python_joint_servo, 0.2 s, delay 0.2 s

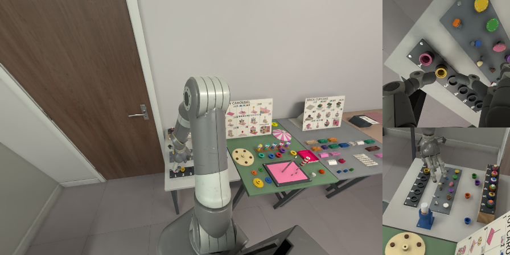R joints 27 25 15 129 -27 30 66, 457 -104 56, 2 -4 -100, 34 -94 4, 39, tips 0 -33 158, 30 119 161, 0 29 160, -30 119 161. Torso joints 747. Camera 9 112 825, 64 -41 -65, -54 -84 0
arm.servo_j([0.470, 0.444, 0.258, 2.259, -0.466, 0.521, 1.158])
arm.gripper.move(0.039)
arm.move_thumb(0.000, -0.033, 0.158)
arm.move_index(0.030, 0.119, 0.161)
arm.move_middle(0.000, 0.029, 0.160)
arm.move_ring(-0.030, 0.119, 0.161)
torso.move(0.747)

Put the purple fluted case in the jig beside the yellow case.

arm.servo_j([0.587, 0.565, 0.368, 2.017, -0.550, 0.712, 0.770])
arm.gripper.move(0.044)
arm.move_thumb(0.000, -0.035, 0.158)
arm.move_index(0.030, 0.124, 0.157)
arm.move_middle(0.000, 0.033, 0.160)
arm.move_ring(-0.030, 0.124, 0.157)
